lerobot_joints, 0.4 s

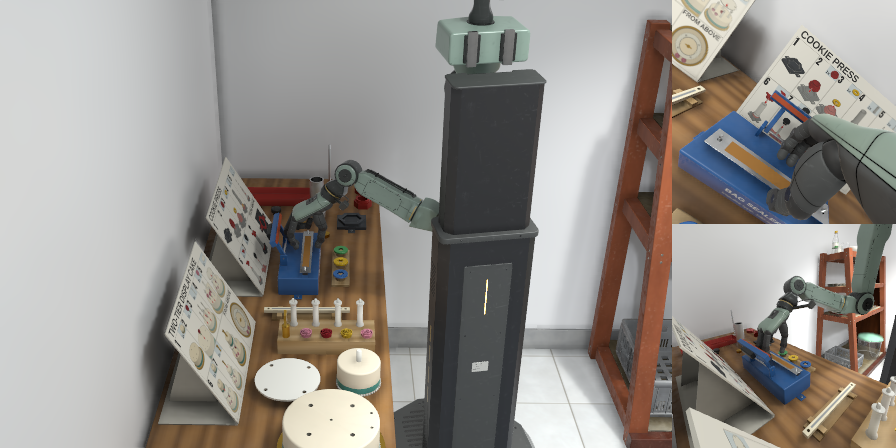R joints -59 -3 115 14 -76 -21, 259 445 99, 1 1 -100, 15 99 1, 46, tips 19 24 149, 30 88 149, 8 89 149, -13 48 80. Torso joints 730. Base. Camera -1984 664 1388, 87 -12 -48, -14 -99 0
{"j1.pos": -59.3, "j2.pos": -2.7, "j3.pos": 114.8, "j4.pos": 13.8, "j5.pos": -76.0, "j6.pos": -20.9, "grip.pos": 40, "thumb_x.pos": 19.2, "thumb_y.pos": 23.6, "thumb_z.pos": 148.6, "index_x.pos": 30.4, "index_y.pos": 88.5, "index_z.pos": 149.5, "middle_x.pos": 8.0, "middle_y.pos": 88.8, "middle_z.pos": 149.5, "ring_x.pos": -13.3, "ring_y.pos": 48.2, "ring_z.pos": 79.5, "t1.pos": 730.2, "forward.pos": 0.0, "left.pos": 0.0, "turn_left.pos": 0.0}

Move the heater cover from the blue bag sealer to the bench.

{"j1.pos": -59.9, "j2.pos": -2.7, "j3.pos": 112.1, "j4.pos": 13.7, "j5.pos": -73.9, "j6.pos": -20.8, "grip.pos": 37, "thumb_x.pos": 19.2, "thumb_y.pos": 26.6, "thumb_z.pos": 148.6, "index_x.pos": 30.4, "index_y.pos": 86.5, "index_z.pos": 149.5, "middle_x.pos": 8.0, "middle_y.pos": 86.8, "middle_z.pos": 149.5, "ring_x.pos": -13.3, "ring_y.pos": 48.1, "ring_z.pos": 79.5, "t1.pos": 730.3, "forward.pos": -0.1, "left.pos": 0.0, "turn_left.pos": 0.0}
